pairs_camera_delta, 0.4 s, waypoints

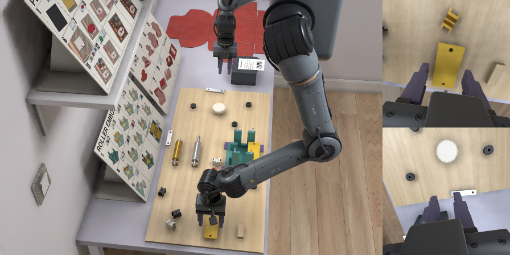R 138 -236 2113, 1 80 60, -99 -7 12, 26. L 67 317 1721, 3 70 71, 99 6 -11, 58. Base. Camera 1498, -3 -71 -71

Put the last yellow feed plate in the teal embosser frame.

R: position x=+0 y=+0 z=+0 rotation rx=+0.0 ry=+0.1 rz=+0.1 | L: position x=+2 y=+15 z=+15 rotation rx=+0.0 ry=+0.4 rz=+0.3 | base forward=+0 left=+0 turn_left=+0.0
